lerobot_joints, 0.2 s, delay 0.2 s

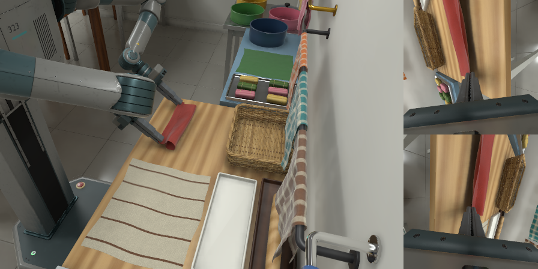R joints 80 -13 -130 121 31 -107 56, 449 80 848, 77 0 -64, 64 0 77, 2. L joints 63 66 -123 143 -19 -78 18, 449 316 847, 77 -1 -64, -64 0 -77, 2. Torso joints 753. Base. Camera 779 -694 1616, -16 73 -67, 97 24 3
{"right_j1.pos": 79.7, "right_j2.pos": -12.7, "right_j3.pos": -129.8, "right_j4.pos": 120.6, "right_j5.pos": 31.4, "right_j6.pos": -106.6, "right_j7.pos": 56.4, "right_grip.pos": 2, "left_j1.pos": 62.7, "left_j2.pos": 66.1, "left_j3.pos": -123.3, "left_j4.pos": 142.6, "left_j5.pos": -18.9, "left_j6.pos": -77.6, "left_j7.pos": 17.6, "left_grip.pos": 2, "t1.pos": 752.7, "forward.pos": 0.0, "left.pos": 0.0, "turn_left.pos": 0.0}

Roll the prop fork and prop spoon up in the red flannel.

{"right_j1.pos": 79.4, "right_j2.pos": -12.8, "right_j3.pos": -130.2, "right_j4.pos": 120.4, "right_j5.pos": 31.1, "right_j6.pos": -106.5, "right_j7.pos": 56.5, "right_grip.pos": 4, "left_j1.pos": 63.8, "left_j2.pos": 66.3, "left_j3.pos": -123.2, "left_j4.pos": 143.2, "left_j5.pos": -15.3, "left_j6.pos": -77.2, "left_j7.pos": 16.3, "left_grip.pos": 4, "t1.pos": 752.7, "forward.pos": 0.0, "left.pos": 0.1, "turn_left.pos": 0.0}
